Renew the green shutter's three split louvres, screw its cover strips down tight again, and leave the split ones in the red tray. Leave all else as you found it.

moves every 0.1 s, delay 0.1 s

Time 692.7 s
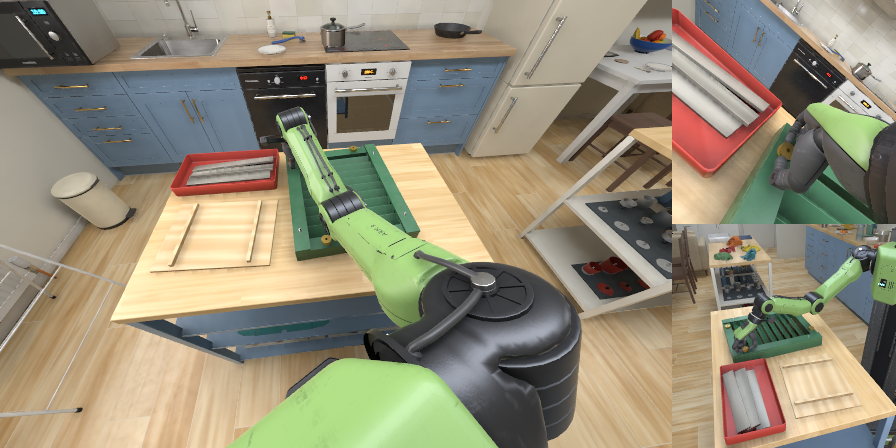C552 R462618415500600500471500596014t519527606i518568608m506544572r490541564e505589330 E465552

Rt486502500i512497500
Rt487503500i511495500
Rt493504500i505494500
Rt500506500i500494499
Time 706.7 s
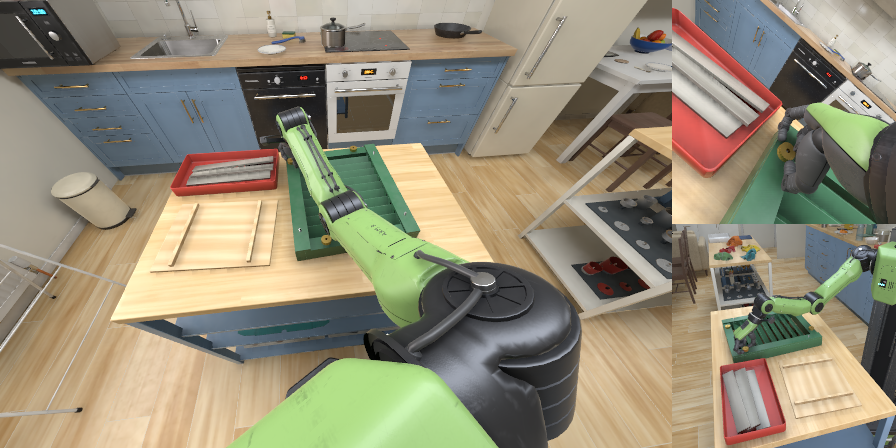C552 R462618415500600500471500596009t504530606i531564608m506544572r490541564e505589330 E465552

Rt505507499i496493498
Rt506505499
Ri497497499
Rt506503499i496497499
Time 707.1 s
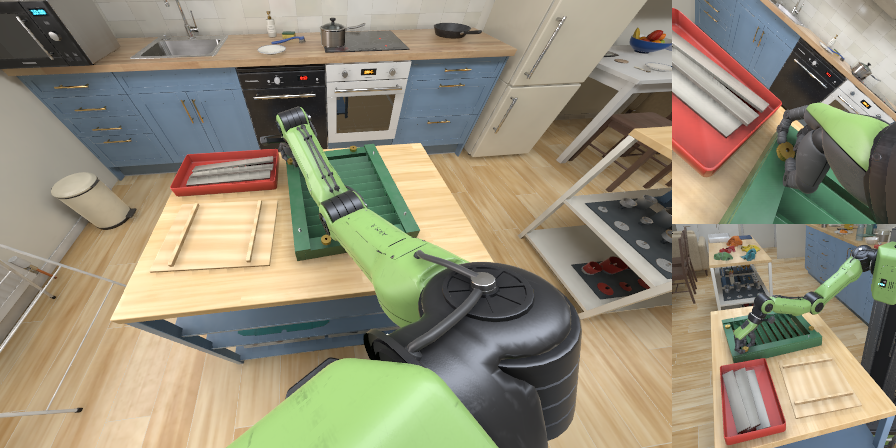C552 R462618415500600500471500596004t506533606i529560608m506544572r490541564e505589330 E465552

Rt506503498i495498498
Rt507502498i494498498
Rt508502497i494497497
Rt509502497i494496497
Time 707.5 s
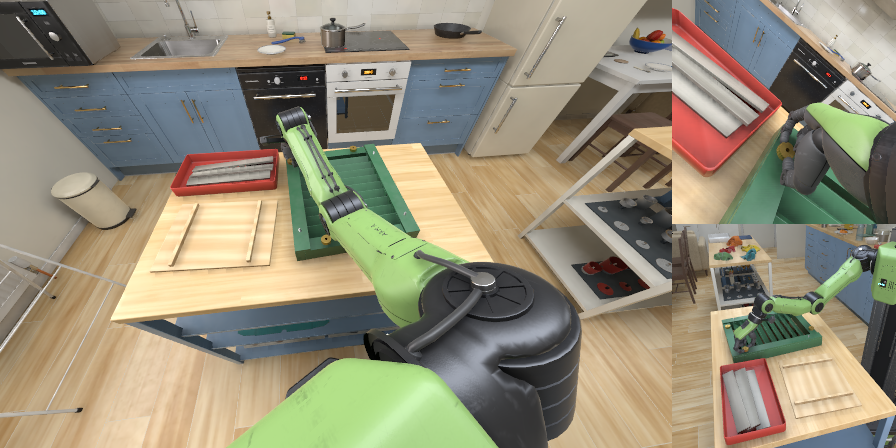C552 R462617415500600500471500596007t511532607i523565609m506544572r490541564e505589330 E465552

Rt508503497i495495497
Rt507503498i497494498
Rt504498499i498499499
Rt503498499i499502500
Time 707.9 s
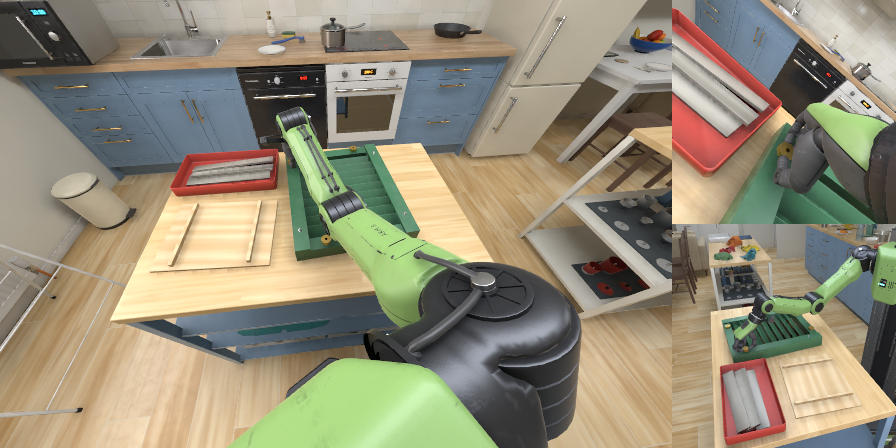C552 R462618415500600500471500596010t518530607i517565608m506544572r490541564e505589330 E465552

Rt502497499i499504500
Rt499498500i502504500
Rt493499500i507501500
Rt487501500i512498500
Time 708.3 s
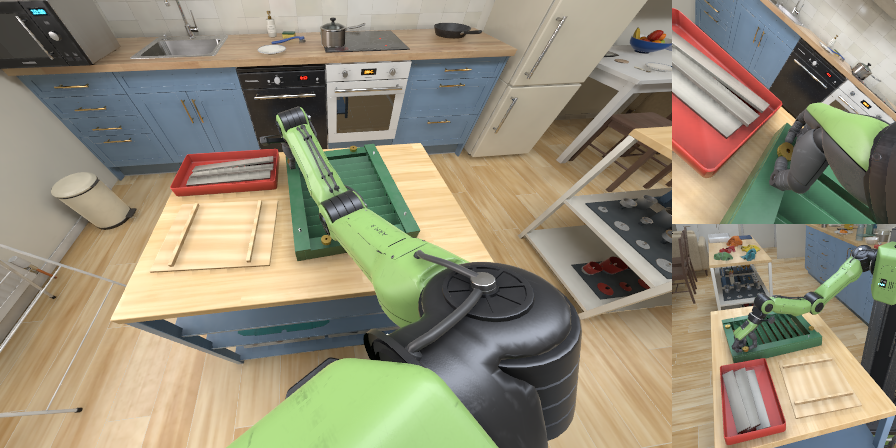C552 R462618415500600500471500596015t517527606i520569608m506544572r490541564e505589330 E465552

Rt486503500i512495500
Rt492504500i507495500
Rt499506500i501494499
Rt503507499i496493498
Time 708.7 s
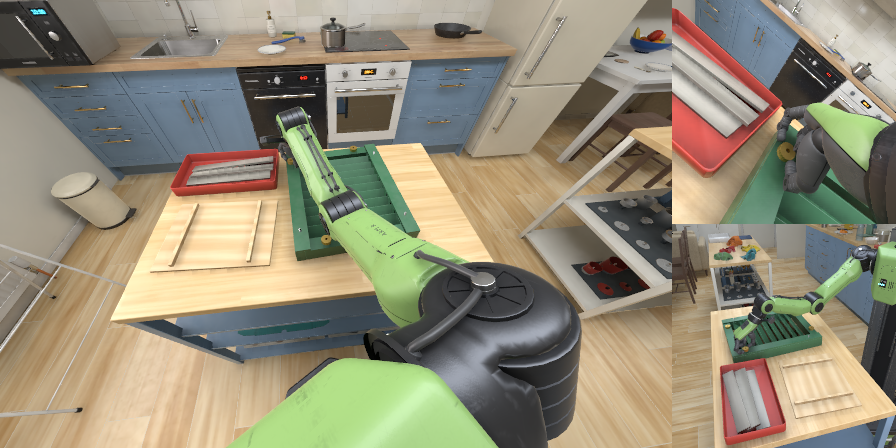C552 R462618415500600500471500596008t504531606i531563608m506544572r490541564e505589330 E465552

Rt505507499i496493498
Rt505505499i497496499
Ri496497499
Rt506503498
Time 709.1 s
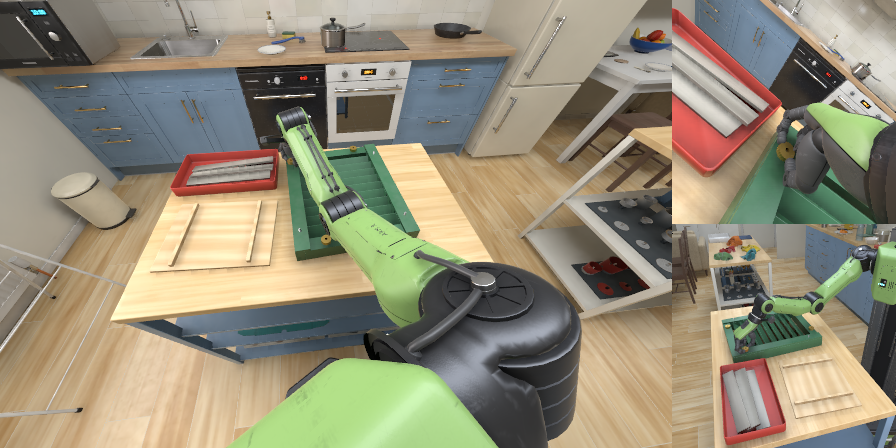C552 R462617415500600500471500596005t506533607i528561608m506544572r490541564e505589330 E465552

Rt508503498i495498498
Rt509502497i494497497
Rt510502497i493497497
Rt510503497i494495497
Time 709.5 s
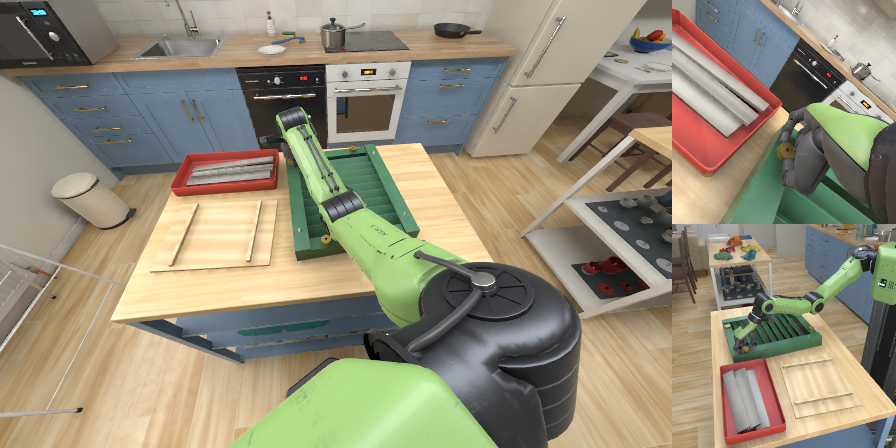C552 R462617415500600500471500596008t510532607i522565609m506544572r490541564e505589330 E465552

Rt510503497
Ri498494498
Rt506498499i498501500
Rt505497499i499504500
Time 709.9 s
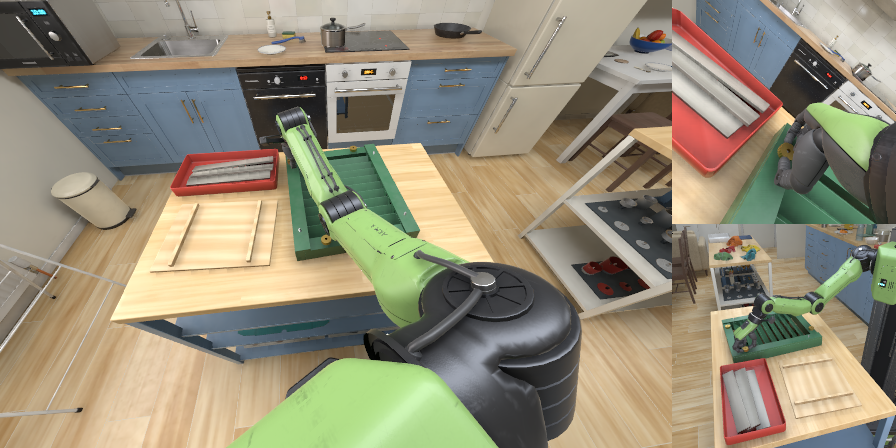C552 R462618414500600500470500596011t518529607i518566608m506544572r490541564e505589330 E465552

Rt501497499i500504499
Rt495499499i505502499
Rt489501500i510499500
Rt486503500i513496500
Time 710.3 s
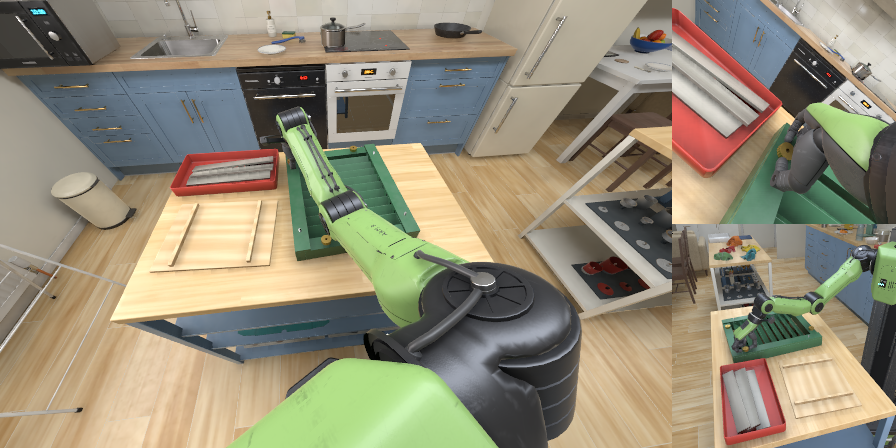C552 R462618415500600500471500596014t514527606i522569608m506544572r490541564e505589330 E465552

Rt489504500i509495500
Rt496505500i503494499
Rt502506500i498493499
Rt505507499i496492498
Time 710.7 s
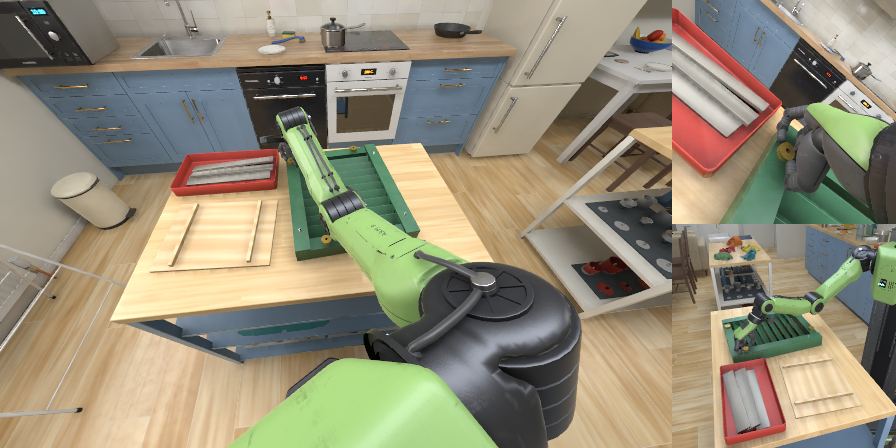C552 R462618415500600500471500596006t505532606i530562607m506544572r490541564e505589330 E465552

Rt505505499i496495499
Rt505504499
Rt506504498i496497498
Rt507503498i495497498
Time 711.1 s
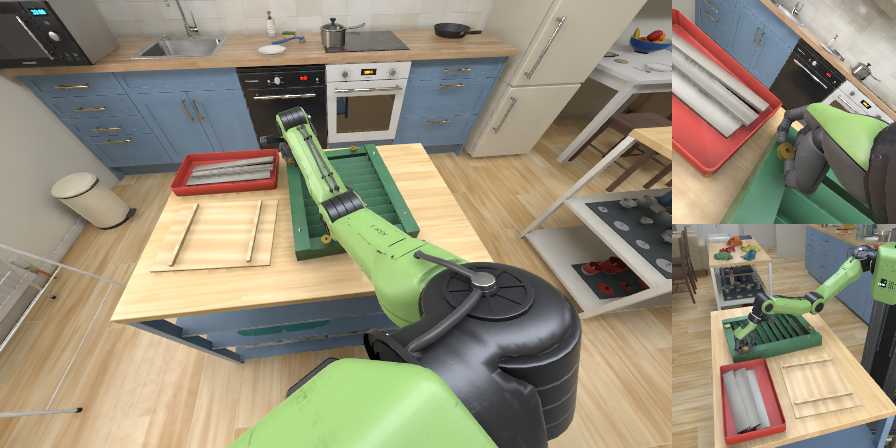C552 R462617415500600500471500596005t507533607i528561608m506544572r490541564e505589330 E465552

Rt508503498i494498498
Rt508503497i493497497
Rt509503497i494496497
R504501503t508503497i495495497
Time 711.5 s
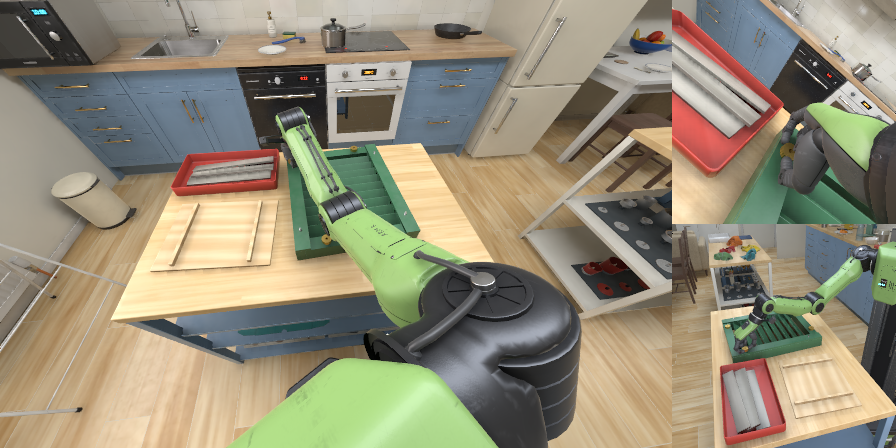C552 R462618414500600500470500596007t515532606i521564608m506544572r490541564e505589330 E465552

R505500502t505503498i497495498
Rt501501499i498497499
Rt500497500i499501499
Rt500493501i499505500
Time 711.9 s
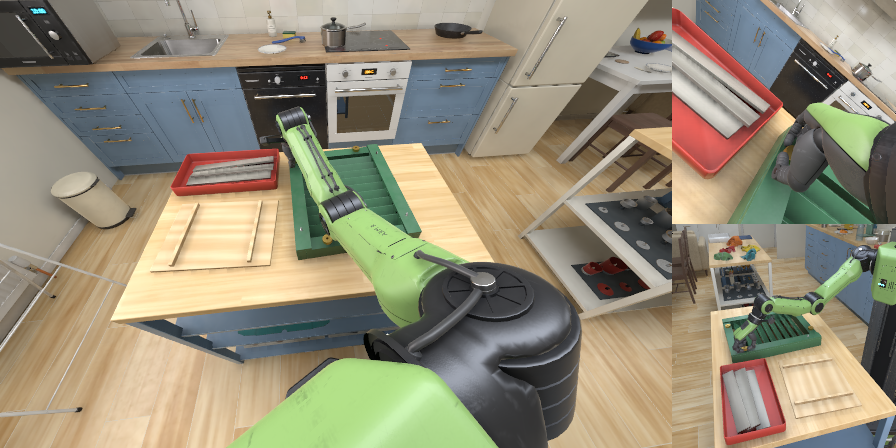C552 R462618415500600500471500596006t519533605i518564608m506544572r490541564e506588330 E465552

Ri499506500
hold
R501499501500500500500
Rt499499500i501501500
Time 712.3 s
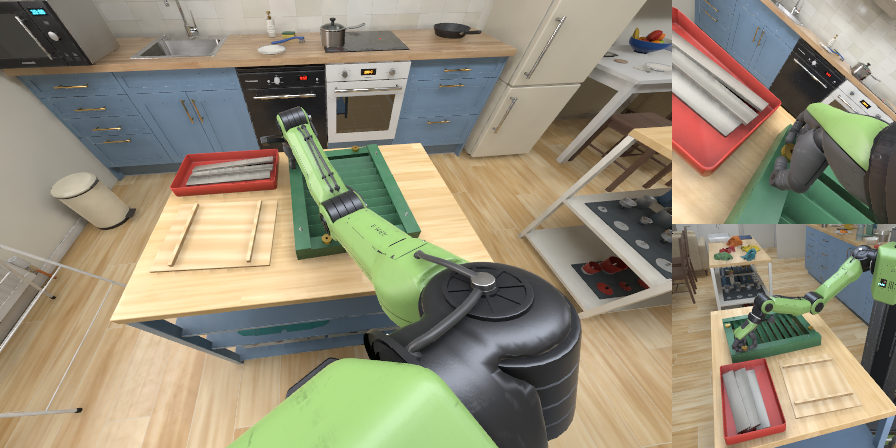C552 R462618415500600500471500596015t519527606i517569608m506544572r490541564e505589330 E465552

Ri501500500
Ri499500500
Rt498498501i499500500m500499502r500499501
Rr500499502
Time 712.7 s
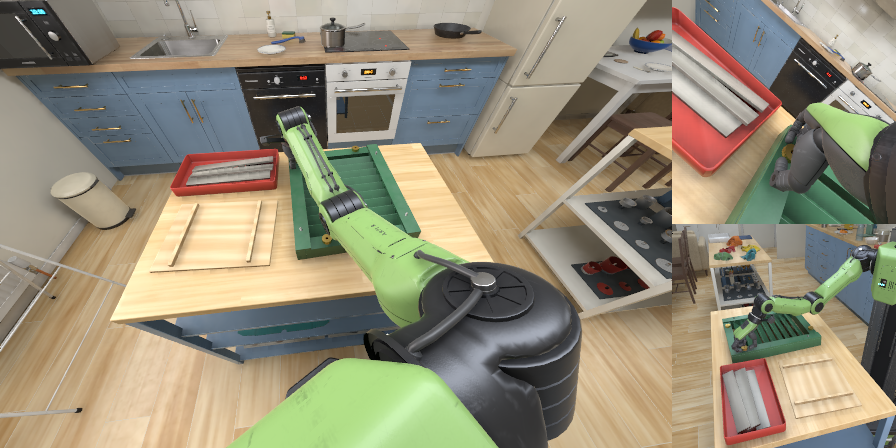C552 R462618415500600500471500596016t518526606i517570608m506544573r490541565e505588330 E465552

Rt499495501i500503500
Rt499495500i499504500
hold
hold
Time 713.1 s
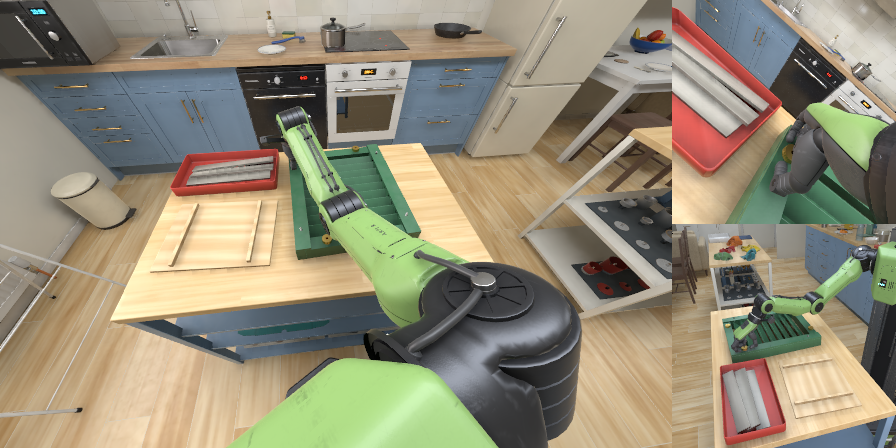C552 R462618415500600500471500596023t516521606i516573608m506543574r490540566e505588330 E465552

hold
R503500502500501500500
R507500504500502500500
R506500504
hold
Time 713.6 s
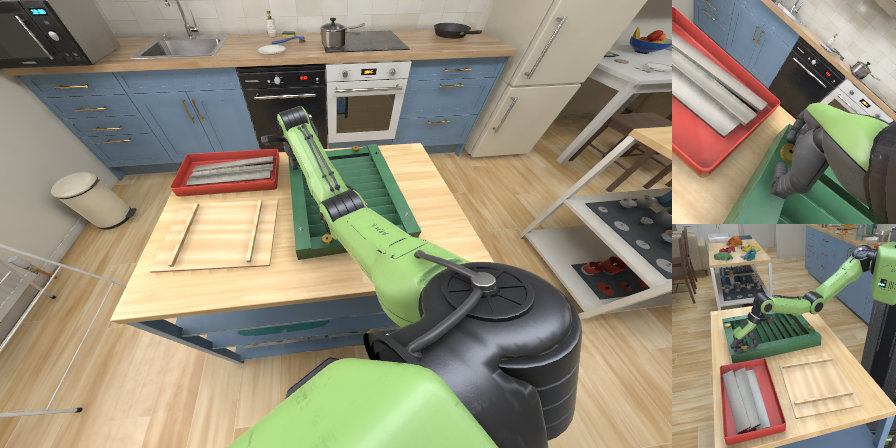C552 R464618416500600500472500596023t516521606i516574608m506543574r490540566e506588331 E465552

hold
hold
Rt501505500i501495500
hold
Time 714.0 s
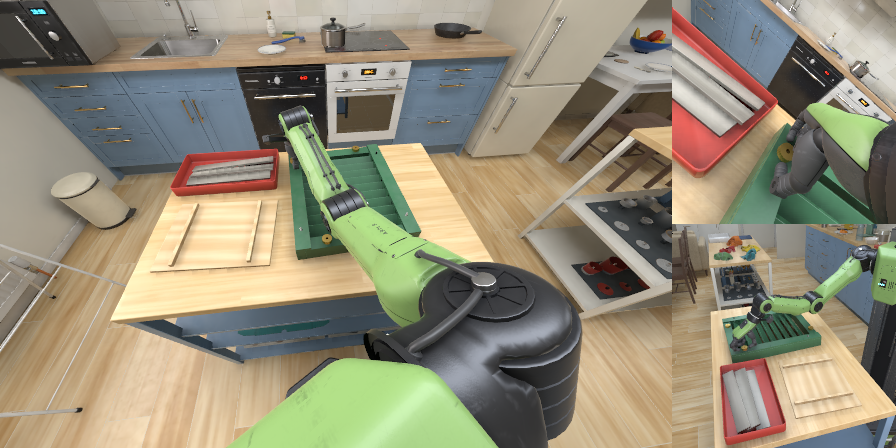C552 R464618416500600500472500596023t516521606i516573608m506543574r490540566e506588331 E465552

Ri501495500
Rt500502500i500495500
Ri500495500
Rt500502500i500495500
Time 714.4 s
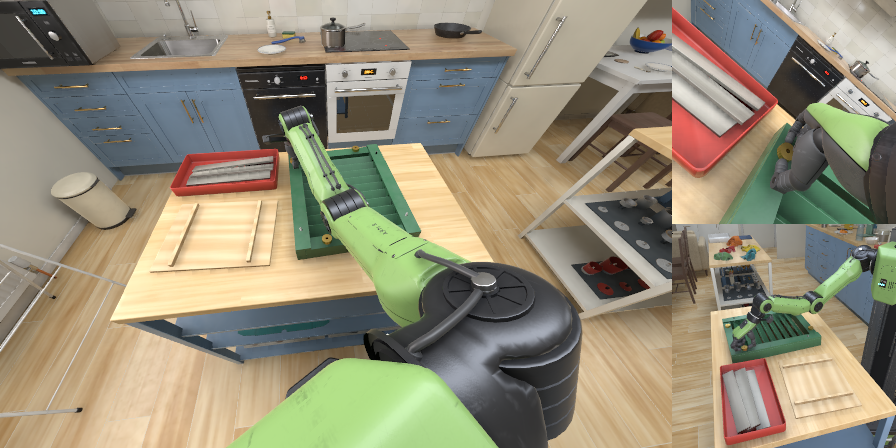C552 R464618416500600500472500596014t517526606i517566608m506543574r490540566e506588331 E465552

Rt500503500i500499500
Rt500504500
Rt500500499i500497499
Rt500502499i501494498m500500497r500500497
hold
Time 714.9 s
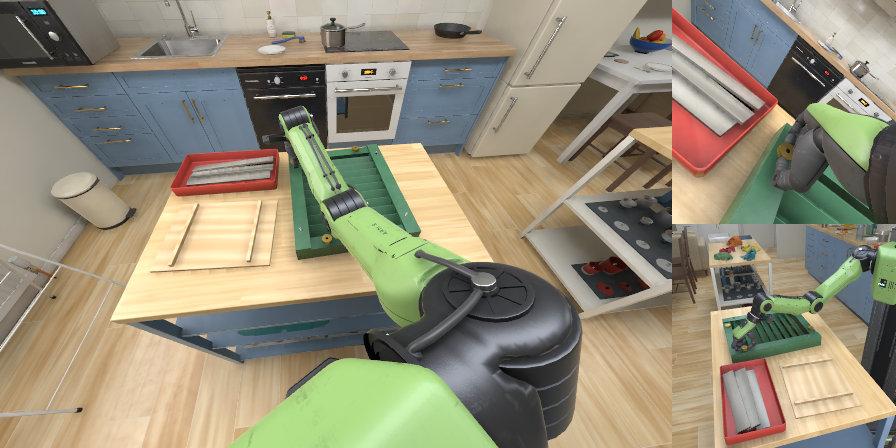C552 R464618416500600500472500596012t517527606i517565608m506543573r490540566e506588331 E465552

Rt500503499m500500497r500500497
Ri501496498m500500497r500500497
Rt500502499m500500497r500500497
Rt500501499m500500497
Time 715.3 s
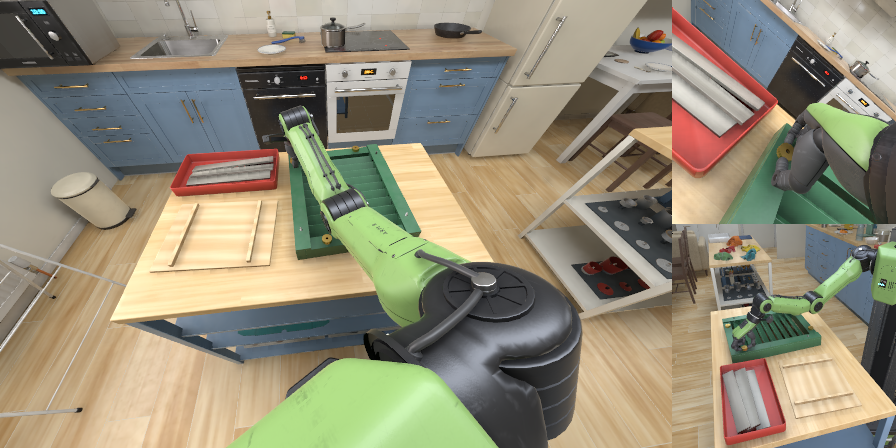C552 R464618416500600500472500596011t517528607i518565608m506543569r490540561e506588331 E465552

Ri500496499m500501498r500501499
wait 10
Rt500502499i500499499m500500501r500500501
Rt500498500i500504500m500500502r500500502
Rt499497500i501505500m500500503r500500503
Rt495498500i506503500m500500503r500500503
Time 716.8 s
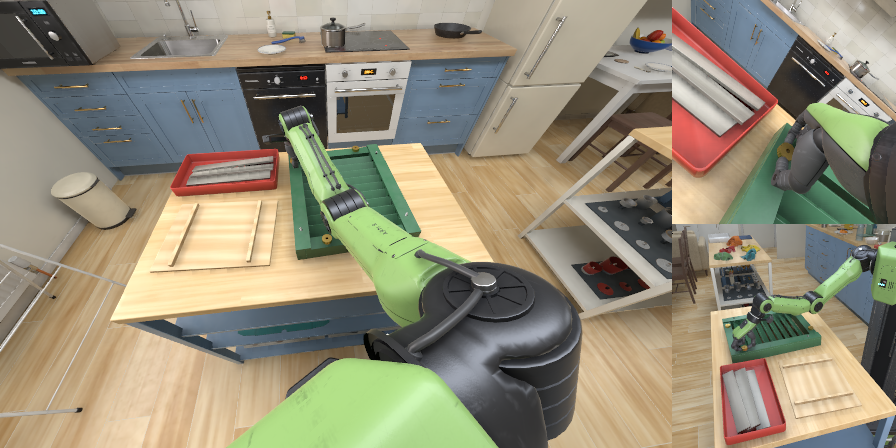C552 R464618416500600500472500596014t517527606i517567608m506544568r490541562e506588331 E465552

Rt489500500i510499500m500500503
Rt487503500i512495500r500500502
Rt490504500i508495500m500500502
Rt497505500i503494500r500500502
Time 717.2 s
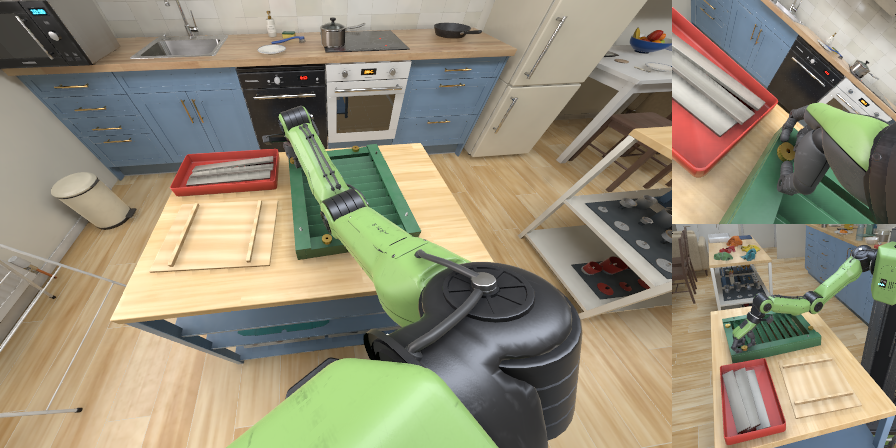C552 R464618416500600500472500596013t505527606i529566608m506544572r490541565e506588331 E465552

Rt503507499i498493499
Rt505508499i496493498m500500501
Rt505505499i496495498
Rt505503499i497497499
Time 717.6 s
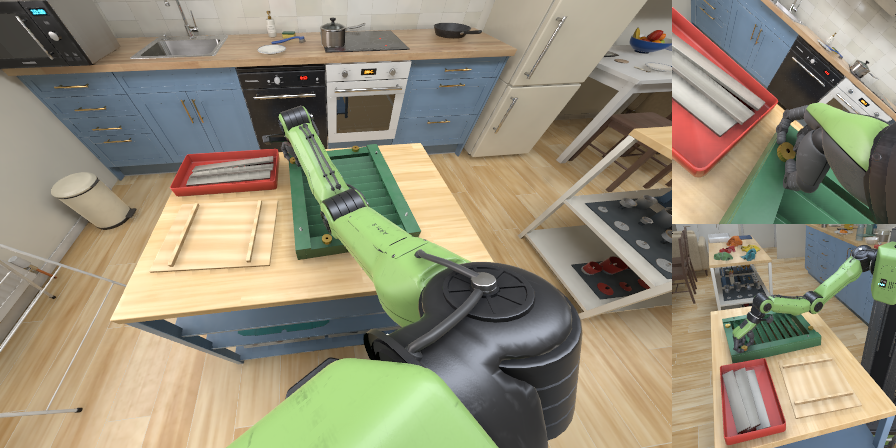C552 R464618416500600500472500596004t505533607i529559608m506544573r490541566e506588331 E465552

Rt505503499i496498499
Rt506502498i495498498r500500501
R500500501t507502498i494498498
Rt508501498i494498498m500501501
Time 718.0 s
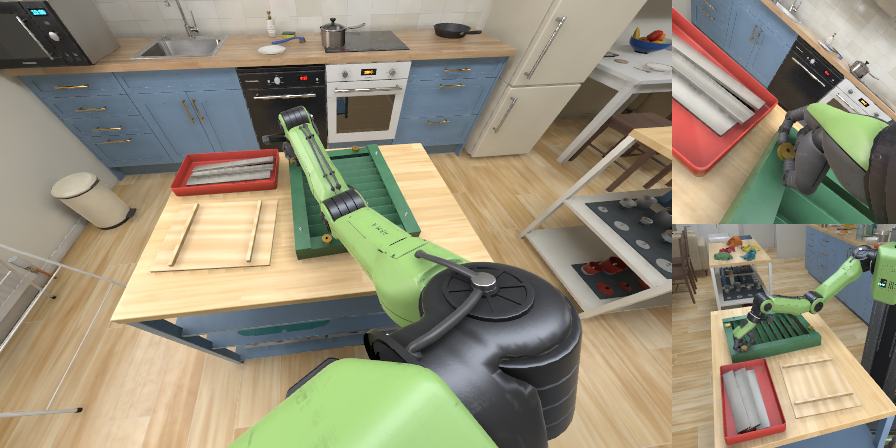C552 R464618416500600500472500596006t508532607i526562609m506544573r490541567e506588331 E465552

Rt509501498i495497498
Ri496496498
Rt507502498
Rt505497499i498501500
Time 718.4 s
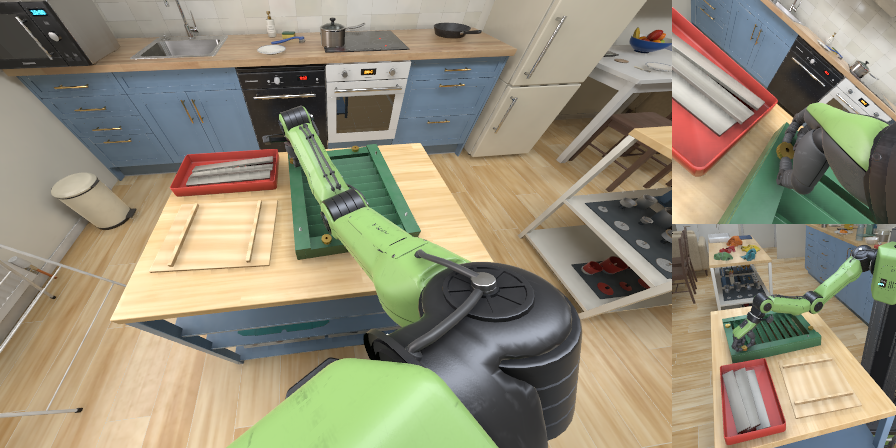C552 R464618416500600500472500596009t513531607i519564609m506545574r490541567e506588331 E465552

Rt504496499i499504500
Rt503496499i500505500
Rt497498500i503503500
Rt491500500i508500500
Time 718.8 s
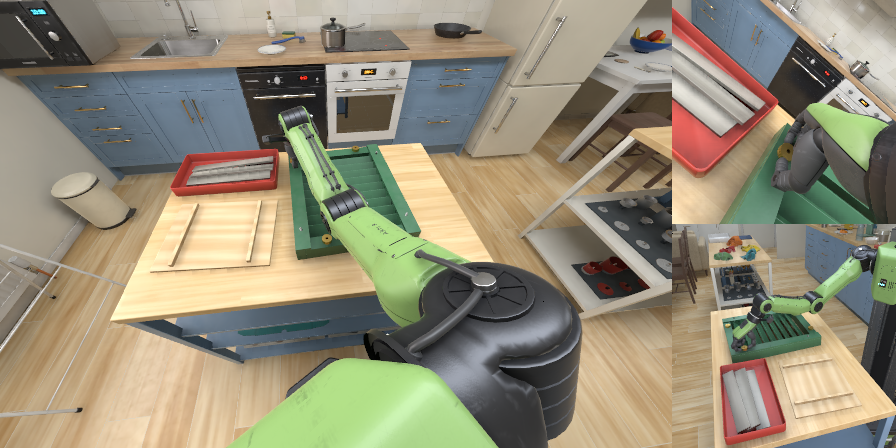C552 R464618416500600500472500596016t517526606i518568609m506545574r490541567e506588331 E465552

Rt487502500i512497500
Rt488503500i510495500
Rt494504500i505494499
Rt501506500i499493499
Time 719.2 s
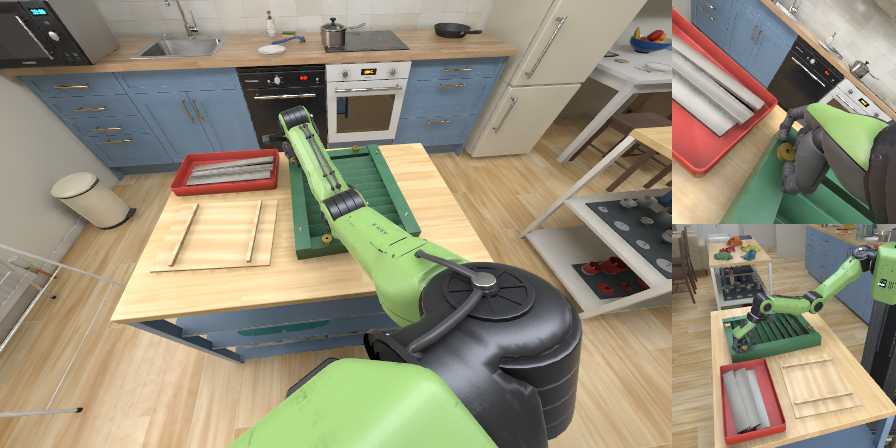C552 R464618416500600500472500596012t503528606i531565609m506545574r490541567e506588331 E465552

Rt505508499i496493498
Rt506506499i496494498
Ri497497499
Rt505503498i496497498
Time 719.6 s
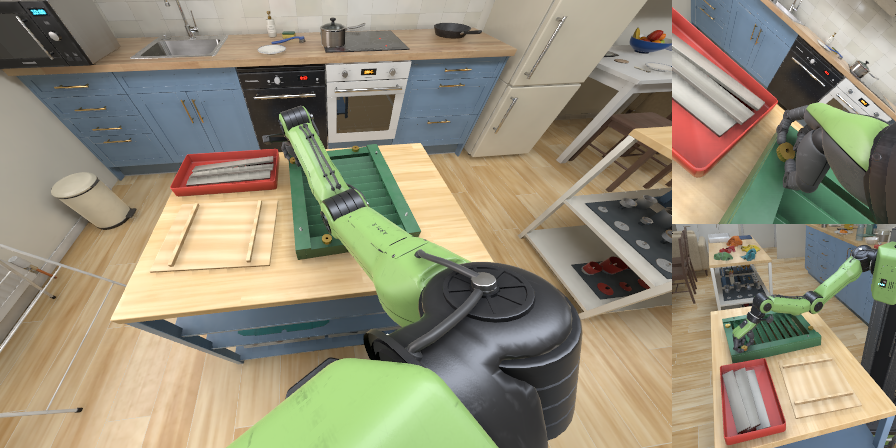C552 R464618416500600500472500596006t506532607i529560608m506545574r490541567e506588331 E465552

Rt506503498i496498498
Rt507502498i495498498
Rt508501498i495498498
Rt508501498i494497498
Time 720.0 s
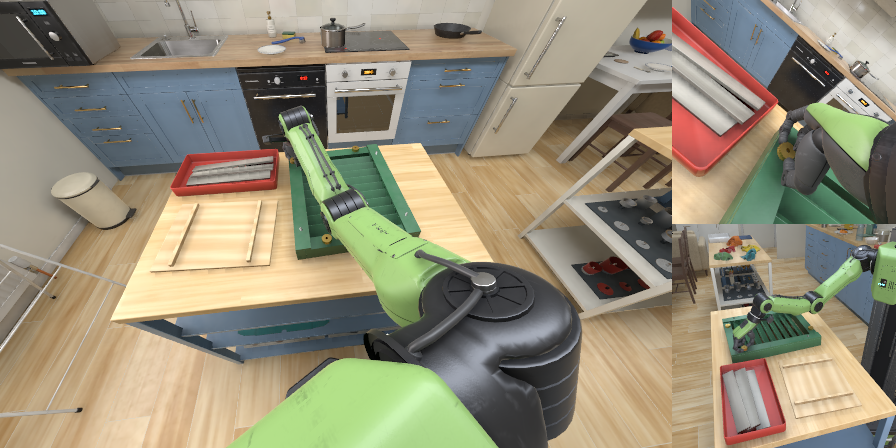C552 R464618416500600500472500596007t509532607i525563609m506545574r490541567e506588331 E465552

Rt508501498i495496498
Rt508502498i496496498
Rt505497499i497501500
Rt504496499i498503500
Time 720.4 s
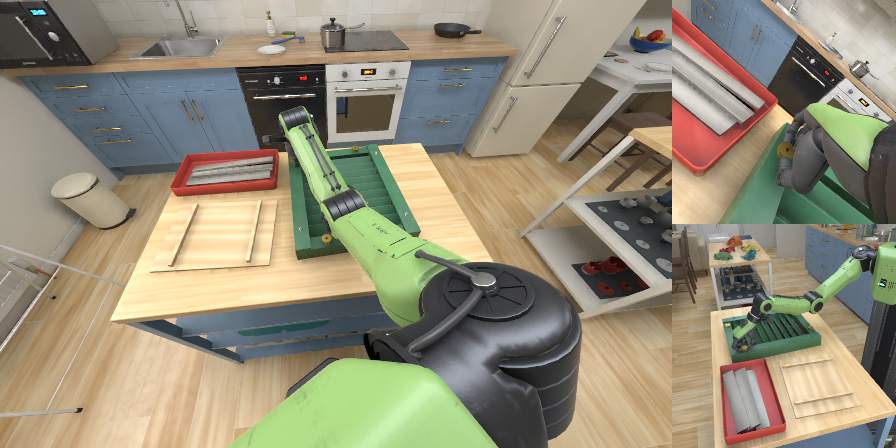C552 R464618416500600500472500596010t514530607i519564608m506545574r490541567e506588331 E465552

Rt503495499i499505500
Rt499497500i502504500
Rt493499500i507501500
Rt488502500i511497500
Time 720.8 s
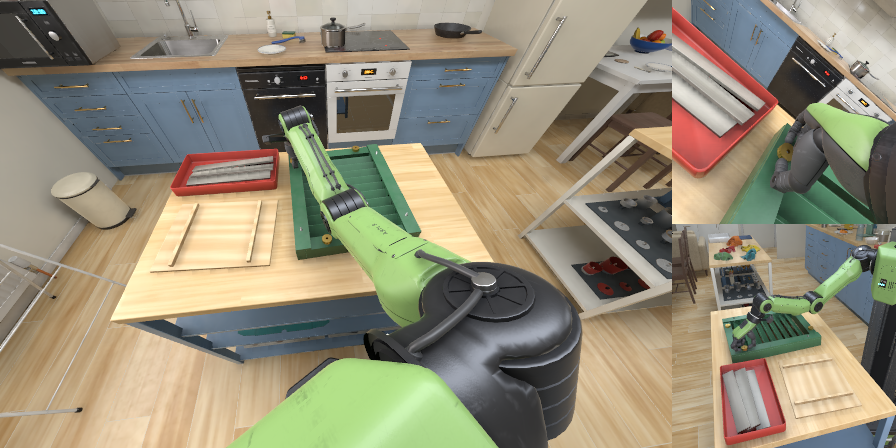C552 R464618416500600500472500596017t517525606i519569609m506545574r490541567e506588331 E465552

Rt487503500i511495500
Rt492504500i507495500
Rt498506500i501494499
Rt503507499i497493498
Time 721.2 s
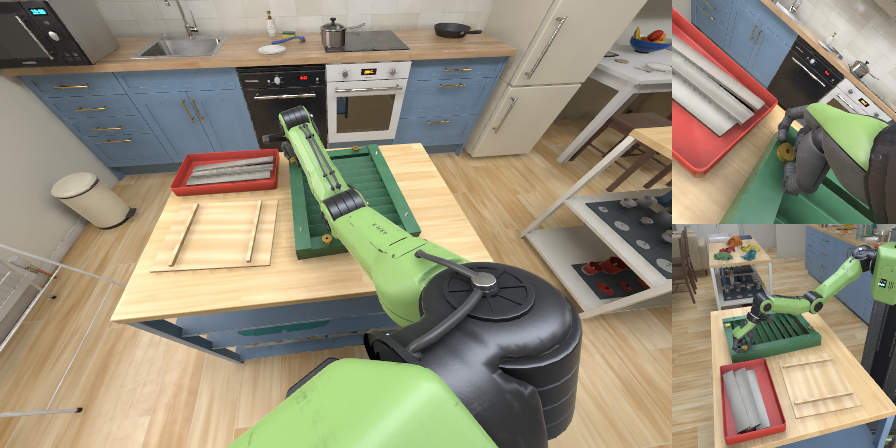C552 R464618416500600500472500596011t503529606i531564609m506545574r490541567e506588331 E465552

Rt505508499i496493498
Rt505505499i497496499
Rt505503499i496497499
Rt506503498
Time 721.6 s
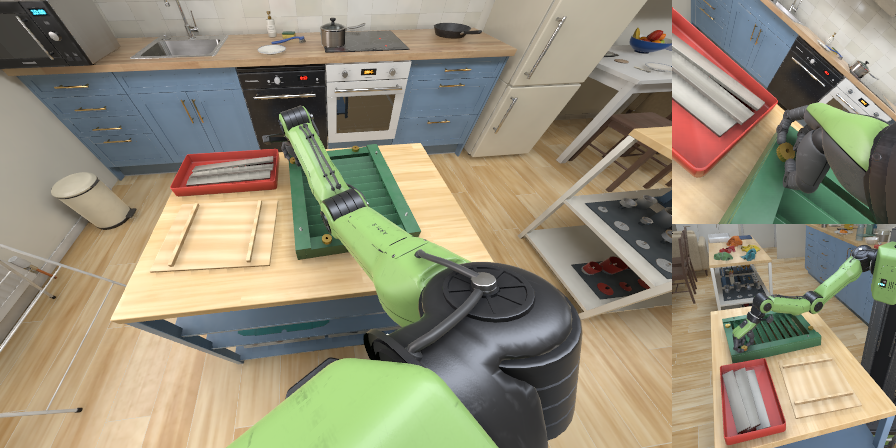C552 R464618416500600500472500596006t506532607i529560608m506545574r490541567e506588331 E465552

Rt506503498i495498498
Rt508502498i495498498
Rt508501498i494497498
Rt508502498i494497498
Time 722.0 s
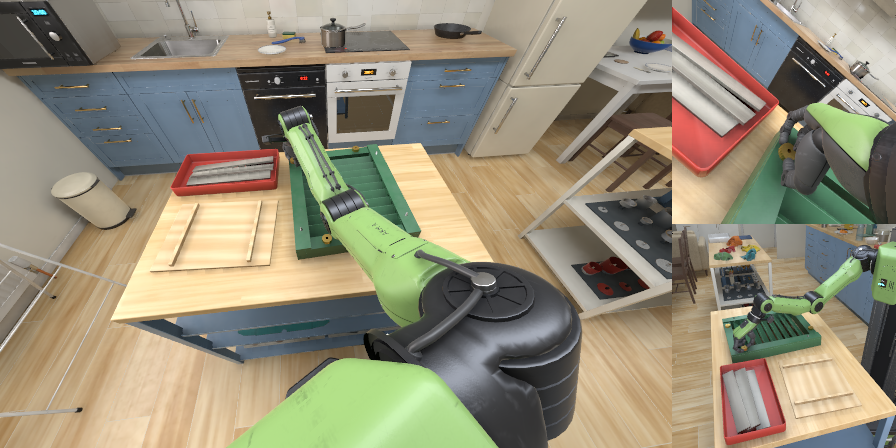C552 R464618416500600500472500596007t510532607i524563609m506545574r490541567e506588331 E465552

R504500503500501500500t508502498i495496498
Ri497496498
Rt501496500i498502500
Rt500495500i499506500
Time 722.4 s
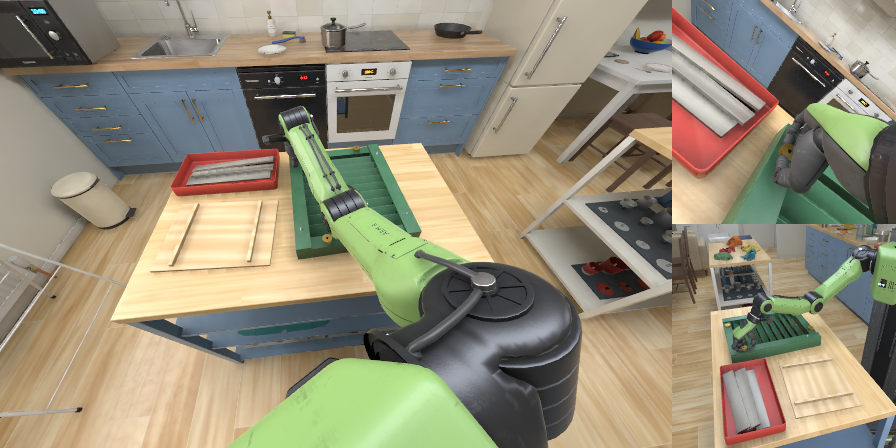C552 R464618416500600500472500596009t518530607i518563609m506545574r490541567e506588330 E465552

Rt499495500
Rt495498500i505503500
R498500499t490500500i510499500
Rt486503500i512496500
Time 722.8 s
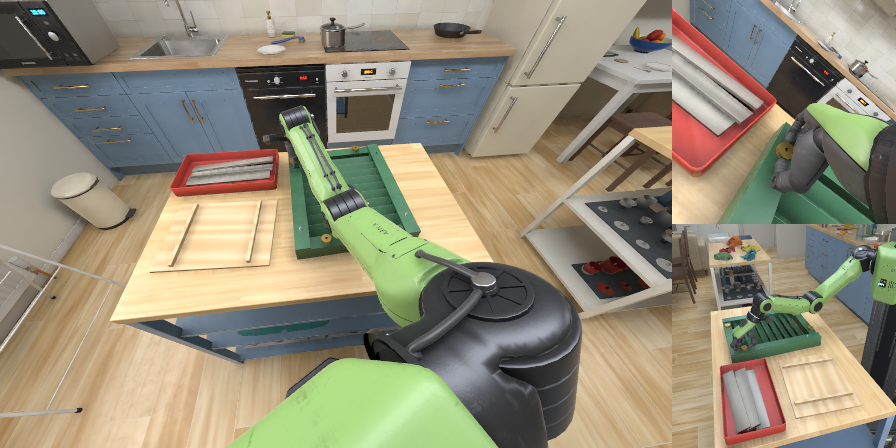C552 R465618416500600500473500596017t515525607i521569609m506545574r490541567e506588331 E465552

Rt489504499i508495499
Rt495505499i503494499
Rt502506499i499493499
Rt505507499i496492499
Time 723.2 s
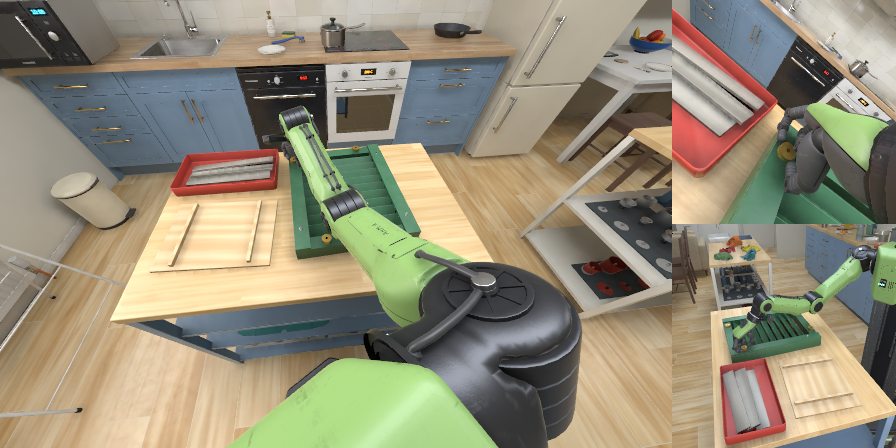C552 R464618416500600500473500596009t503530606i531563608m506545574r490541567e506588331 E465552

Rt505505500
Rt504503500i497497499
Rt505503499i497498498
Rt505502498i496498498
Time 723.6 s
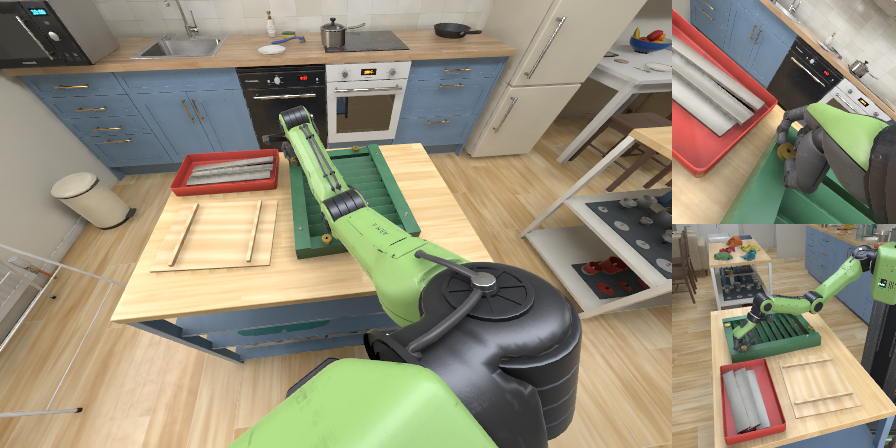C552 R464617416500600500473500596005t506532607i528560609m506545574r490541567e506588331 E465552

Rt506502498i495498498
Rt507501498i495498498
Rt507501498i495498498
R502500503t507501498i496497498
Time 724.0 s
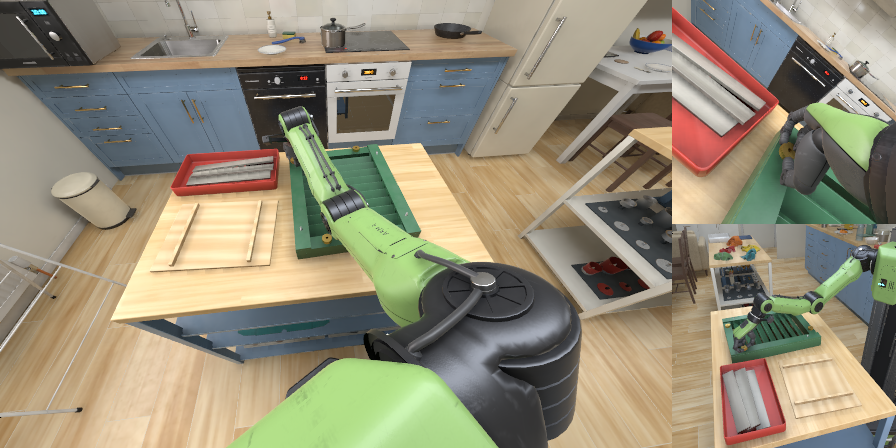C552 R464618416500600500472500596006t510532607i524562608m506545574r490541567e506588331 E465552

Ri496497498
Rt502501498
Rt500498499i499501499
R504498500t499494500i500506501
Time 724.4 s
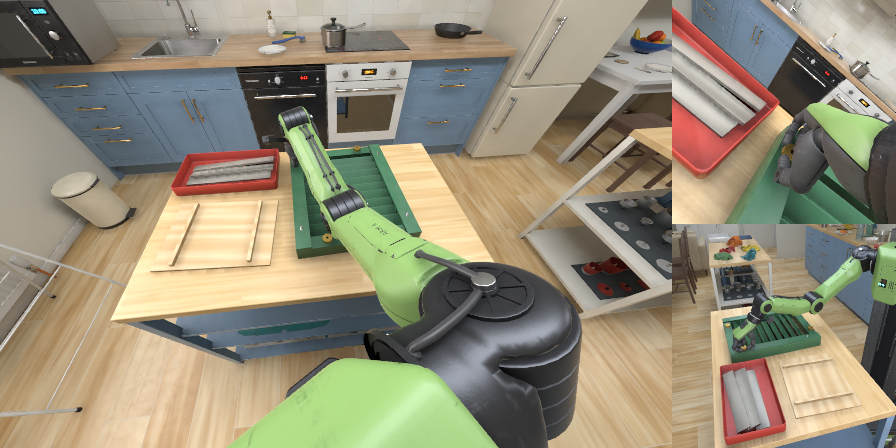C552 R464618416500600500472500596007t516532606i520562607m506545574r490541567e506588330 E465552

R503498500t499494501i500507501
hold
R498500500t501498500i499502500
Rt502499500i498501500
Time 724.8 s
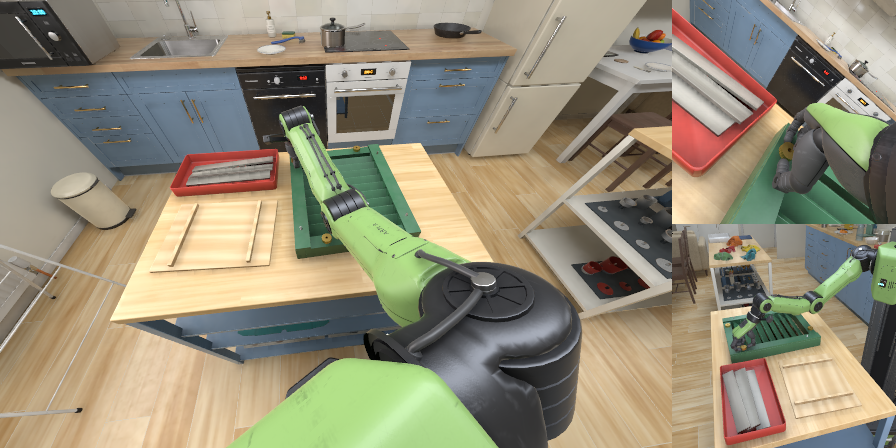C552 R465618416500600500473500596016t515526607i520569608m506545574r490541567e506588331 E465552

hold
Rt499500500i500501500
Rt500499500i499501499m500499500r500500499
Rr500499499
R500499500t501496500i499502499m500499500
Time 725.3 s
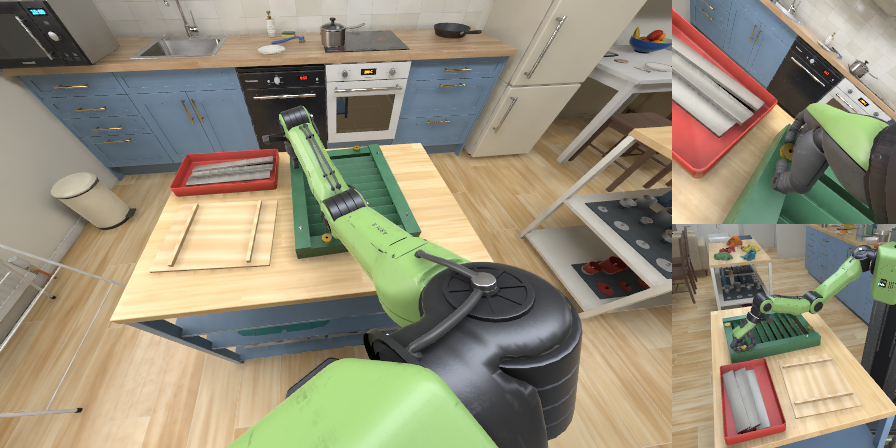C552 R464618416500600500473500596018t517524606i517570608m506544574r490541566e506588331 E465552

R500495500t500496500i499503500
R500489500
R500483500
R502480500
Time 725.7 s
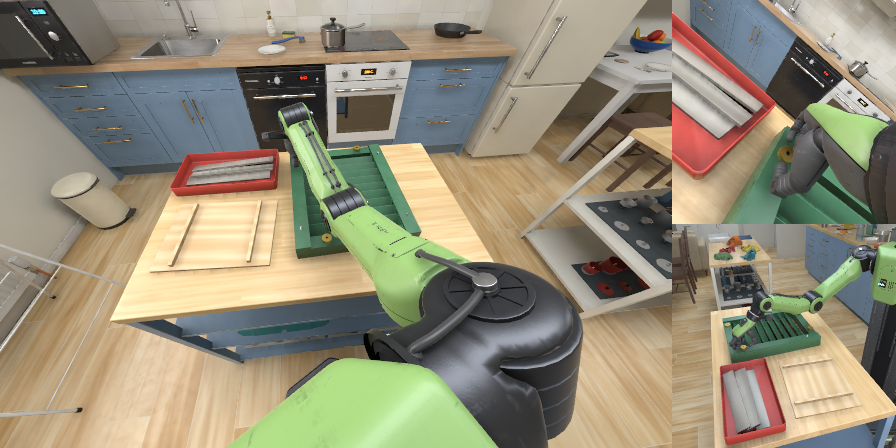C552 R464614416500600500473500596023t517521606i516573608m506544574r490540566e506587331 E465552

R520484507500505499500
R540491515499510499500
R552496520499514499500
R554497520499514499500
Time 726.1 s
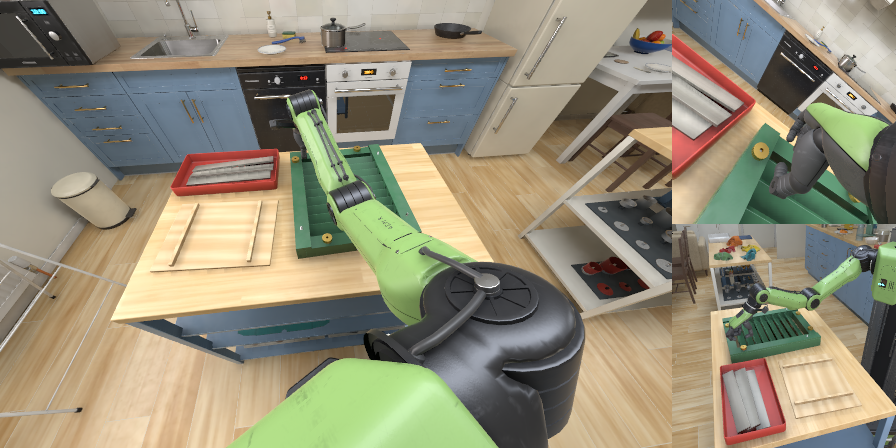C552 R478609421501600499485501599023t517520606i516573608m506544574r490540566e512584335 E465552

R554497519500514499500
R554496519500513499500
R555496519500513499500
R555496519500513500500
